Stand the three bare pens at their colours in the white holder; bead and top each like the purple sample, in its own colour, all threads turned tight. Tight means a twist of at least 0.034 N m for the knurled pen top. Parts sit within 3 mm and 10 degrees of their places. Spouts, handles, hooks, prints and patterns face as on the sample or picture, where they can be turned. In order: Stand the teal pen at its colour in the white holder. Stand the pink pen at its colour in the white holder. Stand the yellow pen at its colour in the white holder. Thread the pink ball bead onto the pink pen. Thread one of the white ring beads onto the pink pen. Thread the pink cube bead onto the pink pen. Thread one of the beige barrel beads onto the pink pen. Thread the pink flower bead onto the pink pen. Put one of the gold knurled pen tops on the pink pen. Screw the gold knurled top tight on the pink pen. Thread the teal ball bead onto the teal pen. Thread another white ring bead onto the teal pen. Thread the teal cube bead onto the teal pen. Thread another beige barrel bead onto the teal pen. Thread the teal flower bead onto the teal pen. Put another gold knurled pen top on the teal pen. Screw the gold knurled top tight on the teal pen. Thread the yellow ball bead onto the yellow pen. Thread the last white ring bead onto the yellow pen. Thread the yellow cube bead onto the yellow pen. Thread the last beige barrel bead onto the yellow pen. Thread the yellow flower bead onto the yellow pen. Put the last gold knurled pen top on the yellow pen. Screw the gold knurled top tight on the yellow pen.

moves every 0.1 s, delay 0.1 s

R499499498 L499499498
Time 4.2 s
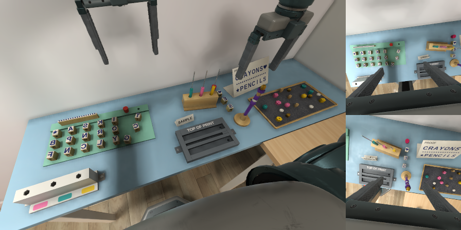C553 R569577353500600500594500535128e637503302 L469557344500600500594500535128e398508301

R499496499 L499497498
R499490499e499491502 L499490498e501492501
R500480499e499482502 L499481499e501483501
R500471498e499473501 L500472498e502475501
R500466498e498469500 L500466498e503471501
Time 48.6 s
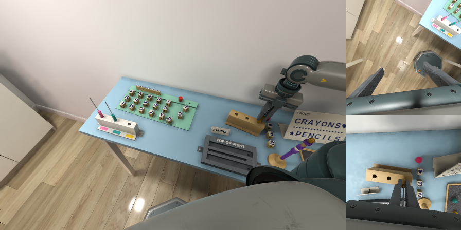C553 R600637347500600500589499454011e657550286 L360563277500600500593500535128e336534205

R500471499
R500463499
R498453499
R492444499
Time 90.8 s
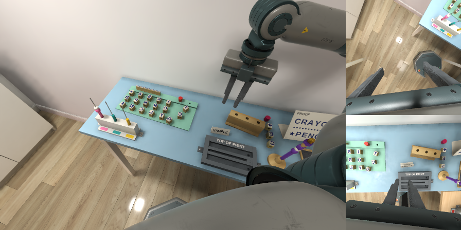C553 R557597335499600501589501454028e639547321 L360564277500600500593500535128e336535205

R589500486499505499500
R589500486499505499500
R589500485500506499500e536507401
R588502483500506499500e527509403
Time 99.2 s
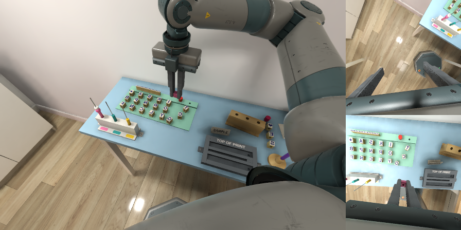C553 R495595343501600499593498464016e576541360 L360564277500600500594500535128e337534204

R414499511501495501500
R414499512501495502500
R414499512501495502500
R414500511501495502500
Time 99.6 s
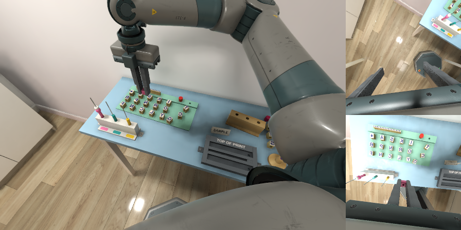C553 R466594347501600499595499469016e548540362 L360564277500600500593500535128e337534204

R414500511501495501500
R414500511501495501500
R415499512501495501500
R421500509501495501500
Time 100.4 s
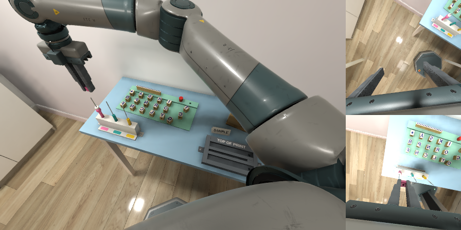C553 R417596351501600500598499478016e502539348 L361564277500600500593500536128e338534205

R495504503500499501500
hold
hold
hold
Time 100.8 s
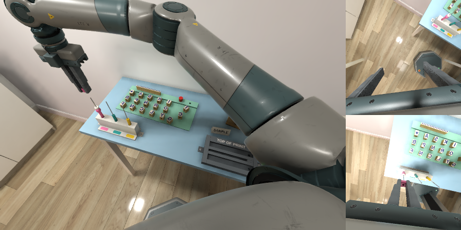C553 R415598352500600500598500479016e500540347 L361564277500600500594500535128e337534204

hold
hold
hold
R503498499
R504498499
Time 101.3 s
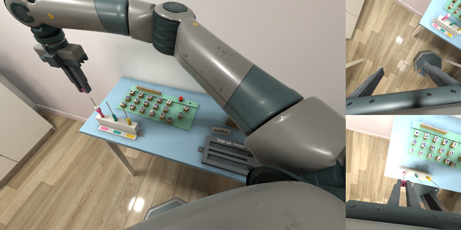C553 R415598352500600500598500479016e500540347 L361564277500600500593500535128e337534204

hold
hold
hold
R501505498
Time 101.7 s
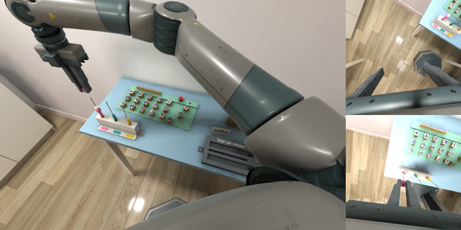C553 R415597352500600500598500479016e500540347 L361564277500600500593500535128e337534204

R501512498
R501519498
R502520498
R502517498
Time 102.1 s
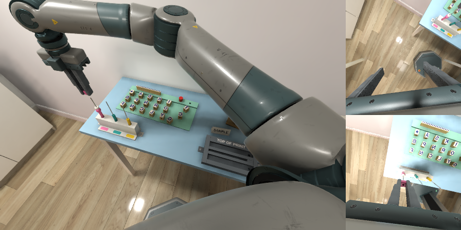C553 R415602351500600500598500479016e500542347 L361564277500600500593500535128e337534204

R502512498
R502508499
R502506499
hold
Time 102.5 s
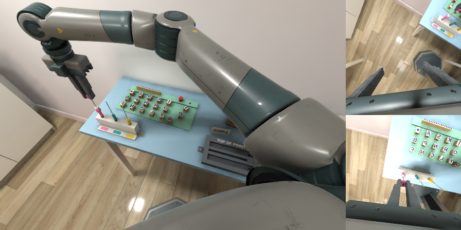C553 R415606351500600500598500479016e501545348 L361564277500600500593500535128e337534204

hold
R501500499
hold
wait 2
R502508500
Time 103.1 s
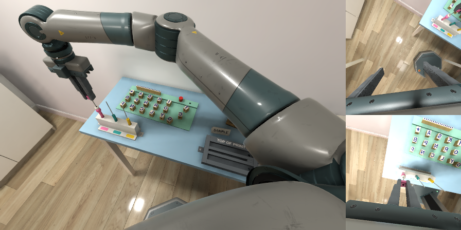C553 R415607351500600500598500479016e501546348 L361564277500600500593500535128e337534204

R502517500
R502527500
R502530500
R502527500
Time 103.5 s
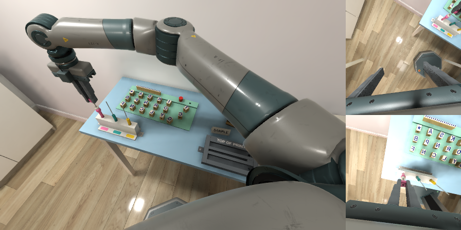C553 R415614351500600500598500479016e501550348 L361564277500600500593500535128e337534204

R502522499
R501513499
hold
hold
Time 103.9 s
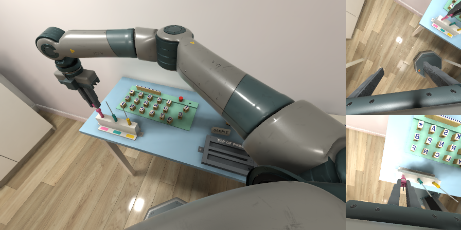C553 R415620351500600500598500479016e501553348 L361564277500600500593500535128e337534204

hold
hold
R502499499500500500511
hold
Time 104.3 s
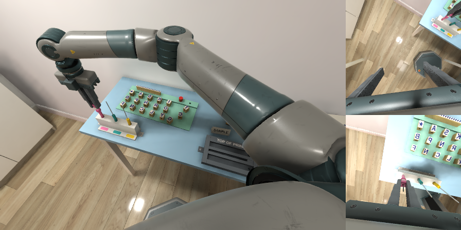C553 R415620351500600500598500479021e501553348 L361564277500600500593500535128e337534204

hold
hold
R502493499
R501483499
R502467500
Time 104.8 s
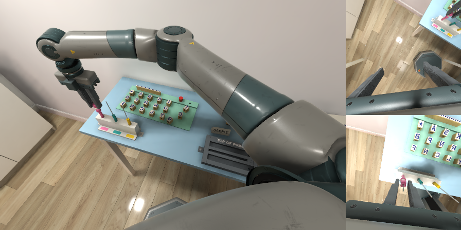C553 R415620351500600500598500479027e501552348 L361564277500600500593500535128e337534204

R502450499
R514442499
R536445499500501500500
R559459498500502500500
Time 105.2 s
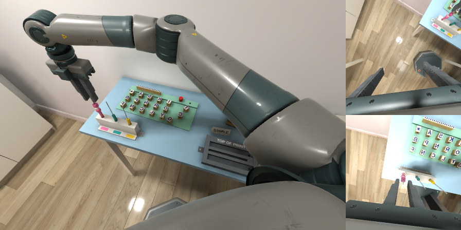C553 R416607351500600500598500479027e502546348 L361564277500600500593500535128e338534204

R577476496500503500500
R586489492500504500500
R589496488500504500500
R589499484499505499500
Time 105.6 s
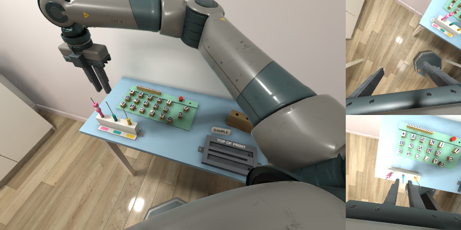C553 R440596350499600501597501476027e528540359 L361564277500600500594500535128e337534204

R588500483499506499500
R588500483499506499500
R589500483499506499500
R590500484499506499500e582502497
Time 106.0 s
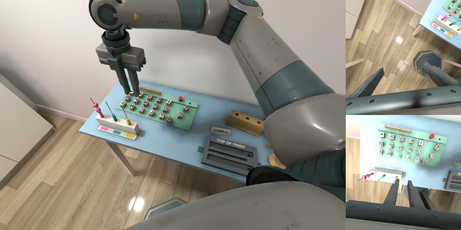C553 R468596345499600501595501470027e555542362 L360564277500600500593500535128e337534204

R590501484499506499500e582500491
R589500483499506499500
R589500483499506499500
R589500483499506499500
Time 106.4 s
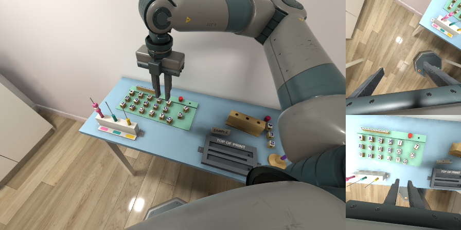C553 R497596341499600501593501464027e582542359 L360564277500600500594500535128e337534204

R589500484499506499500
R589501483499506499500
R589500484499506499500e589503447
R589500483499506499500
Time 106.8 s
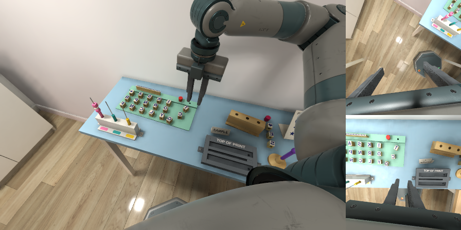C553 R525596336499600501590501457027e612544346 L360563277500600500593500535128e337534204

R588500483499506499500
R588500483499506499500
R588500484499506499500
R588500484500506499500
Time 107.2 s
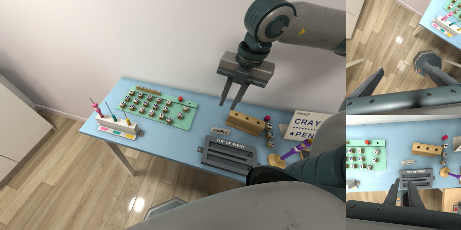C553 R553597332499600500587501451027e640546320 L360564277500600500594500535128e336534204

R588500483500506499500
R587500482500506499500
R587499483500506499500e535509396
R586500482500506499500e525510399
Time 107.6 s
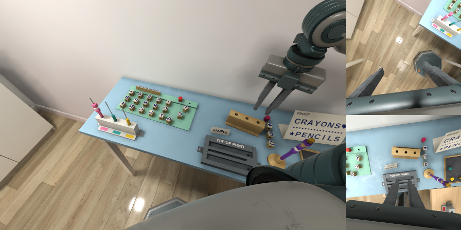C553 R582597327499600500584501446027e657549285 L360564277500600500593500535128e336534205

R585501478500506499500e515503398
R583503473500506499500e507488397
R581507466500506499500e499484398
R579512462500506499500e492490406
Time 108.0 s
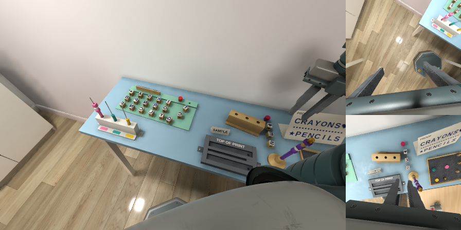C553 R606597322499600500581501441027e661549259 L360563277500600500593500535128e336534205

R576518460500506499500e487500416
R574525460500506499500e484508425
R571532460500506499500e482511433
R568539461500506499500e481514442 Le500499500
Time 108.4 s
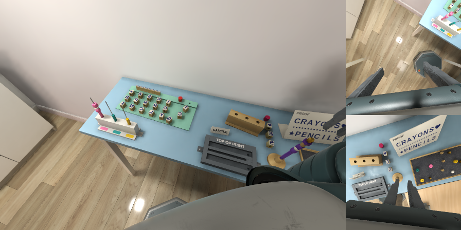C553 R631602310499600500576501436027e658547230 L360564277500600500593500536128e336534206

R565545461500506499500e481516451
R563549462500506499500e482520458
R562551462500506499500e484520466 Le500500501
R561552462500505498500e486519474
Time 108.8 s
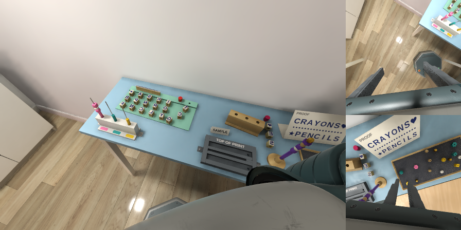C553 R656619296499600500571501430027e651555210 L360564277500600500594500535128e336534205

R560553463500504498500e488522480
R556552466500503498500
R548552471500503499500e495512493
R536547478e500498500
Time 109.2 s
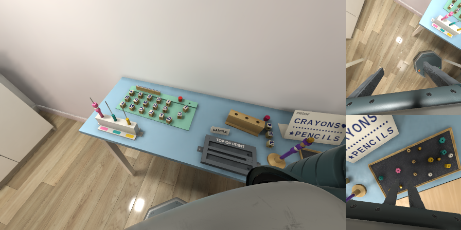C553 R675635284499600500568501427027e647561204 L360564277500600500593500535128e336534206

R522538487e504487505
R511526494e505485507
Re504490506
R501505500
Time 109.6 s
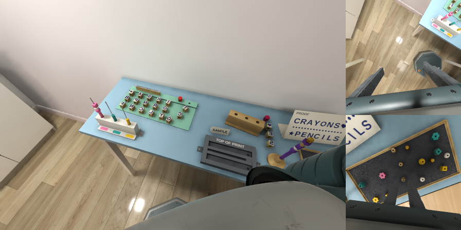C553 R682648280499600500567500426027e648557206 L360564277500600500593500535128e336534206

hold
hold
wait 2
R500500500
R498501500
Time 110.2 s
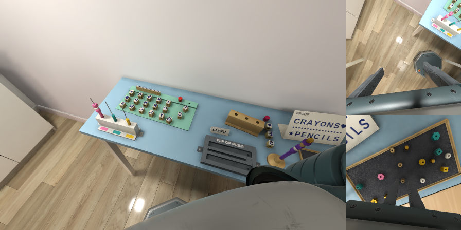C553 R682649280500600500567500426027e648557206 L360564277500600500593500535128e336534205

hold
hold
hold
hold
R500505500e501496501
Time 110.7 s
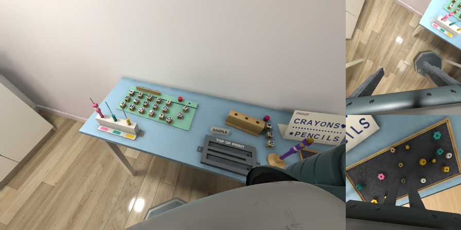C553 R682649280500600500567500426027e648557206 L360564277500600500593500535128e336534206

R500511500e503495505
R500516500e505490508
R500517500e506488511
R500515499e506488511
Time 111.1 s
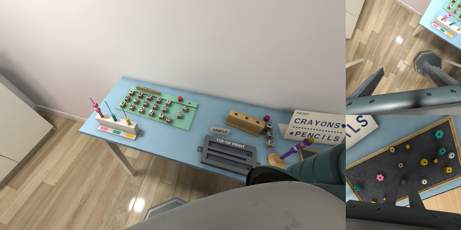C553 R682653280500600500567500426027e650554208 L360563277500600500593500536128e336534206

R500511499e504487507
R500507499
hold
R500500500
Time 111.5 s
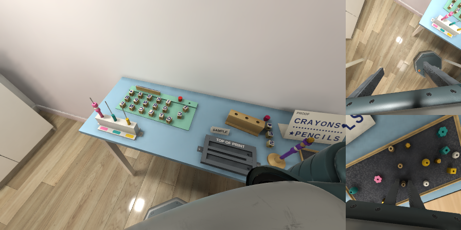C553 R682656280500600500567500426027e651551210 L360563277500600500593500536128e336534206

hold
hold
R500500499500500500485
hold
hold
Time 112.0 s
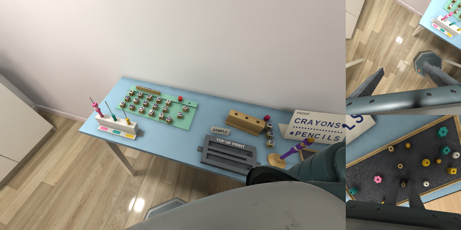C553 R682656280500600500567500426014e651551210 L360563277500600500593500535128e336534206

R500499499500500500496
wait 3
R500500500
hold
hold
R500489500e501485502 Le500499500
R498477500e501471504
R491461505
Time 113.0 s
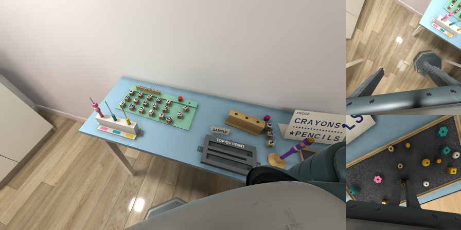C553 R682654280500600500567500426014e651547211 L360563277500600500593500535128e336534206

R481450511
R466443521500499500500
R454442529500498500500e497466503
R445444534500496501500e499470508
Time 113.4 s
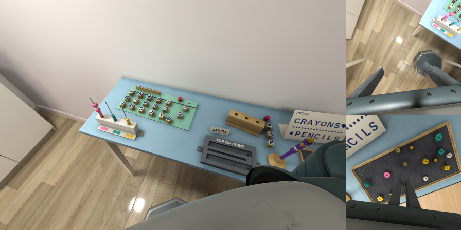C553 R675639284501600500567499426014e650535212 L360564277500600500593500535128e336534206

R441446536500495501500e501475512
R440448537500495501500e503477517
R439449537500494501500e506486520
R438450537500494501500e509493527
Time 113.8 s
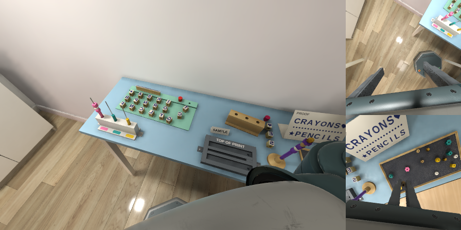C553 R656621296501600500571499429014e651527217 L360564277500600500593500535128e336534206

R436452538500494501500e511493535
R434457538500495501500e513494543
R431462539500495501500
R428469539500494501500
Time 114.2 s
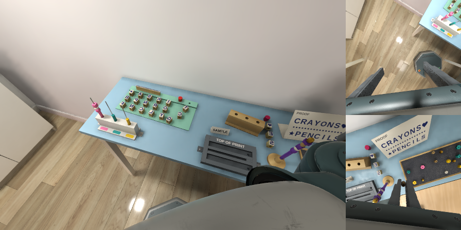C553 R635605308501600500575499434014e655524230 L360564277500600500593500535128e336534206

R425475540500494501500
R423482539500494501500
R421488537501494502500
R419494530501495502500e503532598
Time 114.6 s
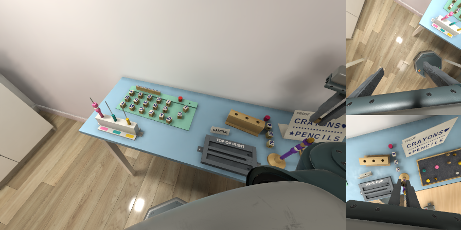C553 R611597321501600500579499439014e659526256 L360564277500600500593500535128e336534206

R418498521500495501500e497543604
R422499514500495501500e487551605
R427499511500495501500e476556605
R430500510500495501500e464559605
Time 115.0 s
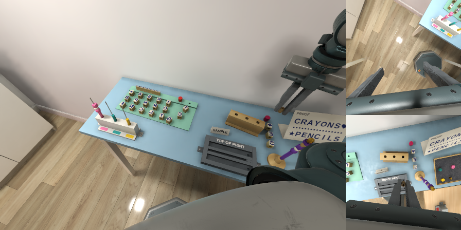C553 R587597328501600500582499443014e657537281 L360564277500600500594500535128e336534205

R430500510500496501500e453552603
R429500511500496501500e441537598
R424499512500495500500e432524595
R419498512500494500500e422506589
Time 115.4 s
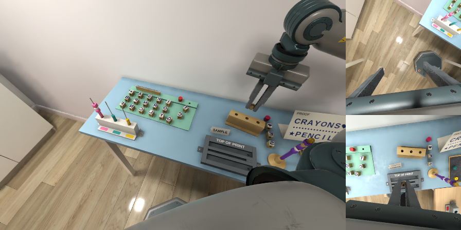C553 R561597332500600500585500448014e638556322 L360564277500600500593500535128e336534205

R414498512501494500500e419486580
R413498512501494500500e419475569
R413498512501495501500e417473557
R414499512500495501500e415480549
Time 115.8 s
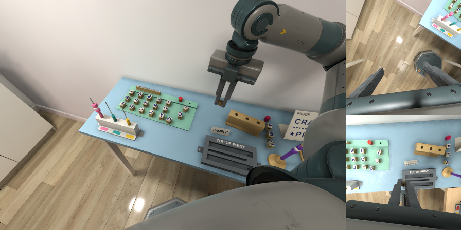C553 R534597336501600500589499454014e611551347 L360564277500600500593500535128e337534204

R414500513500494501500e415482541
R414500513500494501500e415481533
R414500514501494502500e417487526
R413500513501495502500e416491520
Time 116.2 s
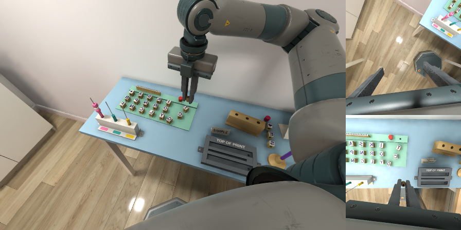C553 R505596340502600499591498459014e582544359 L360564277500600500593500535128e337534204

R413500513501494502500
R413500513500494502500
R414500514500494502500
R414500514500494502500
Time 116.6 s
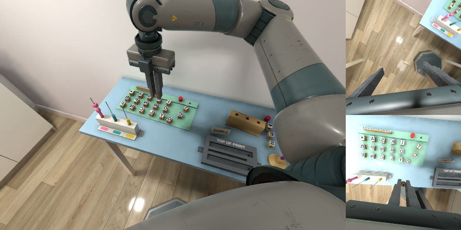C553 R477596345501600500594499465014e555543363 L360564277500600500593500535128e337534204

R414500514501494502500
R414500514501494501500
R414500514501495501500
R415500513500495502500
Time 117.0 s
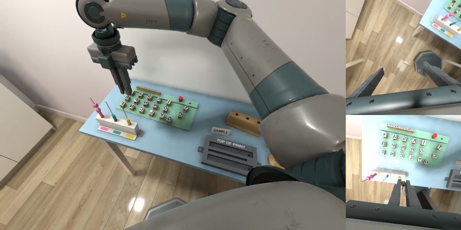C553 R448596349502600500596498472014e527542359 L360564277500600500593500535128e337534204

R420501509500495502500
R428503504500495502500
R445507501501496502500
R463509500501497502500
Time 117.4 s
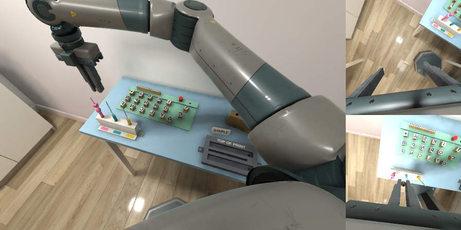C553 R422597351502600499597498477014e504541349 L361564277500600500593500535128e337534204

R481508501
hold
hold
hold
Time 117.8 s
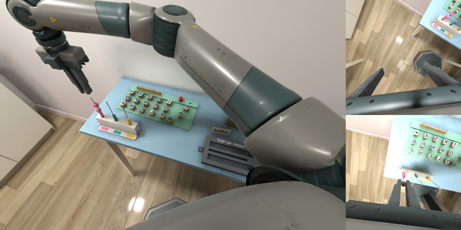C553 R415599352500600500598500479014e500542347 L361564277500600500593500535128e337534205

hold
hold
hold
R502499499
